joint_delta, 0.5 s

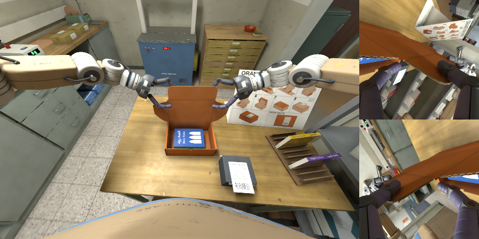R joints 99 43 -118 82 -12 43 -82, 490 -138 1110, 7 86 -51, -47 -42 -77, 62, tips 0 -39 146, 0 39 146. L joints 96 28 -114 79 -11 35 -76, 493 30 1109, 4 -86 -51, 46 -44 77, 62, tips 0 39 146, 0 -39 147. Torso joints 604. Base. Head 0 52. Camera 94 -1 1466, 62 0 -79, 0 -100 0

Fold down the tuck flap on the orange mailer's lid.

R545528417577587439330501t500500500i500500500 L539527426587581425328501t500500500 B500500500
